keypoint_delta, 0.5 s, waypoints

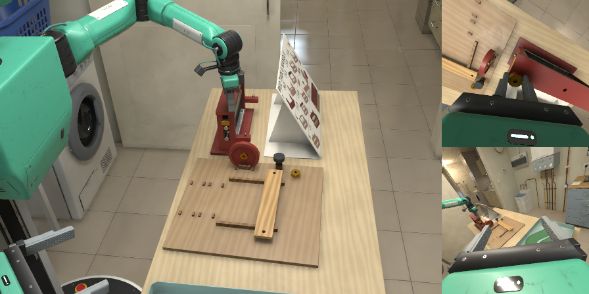R -243 539 459, 78 16 60, 59 11 -80, 110. L -21 789 1285, 0 100 0, -11 0 99, 28. Base. Camera 984, -4 60 80, 100 7 0

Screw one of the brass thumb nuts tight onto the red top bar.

R500500500500500500500499500 L500500501533500506468500494 B500500500
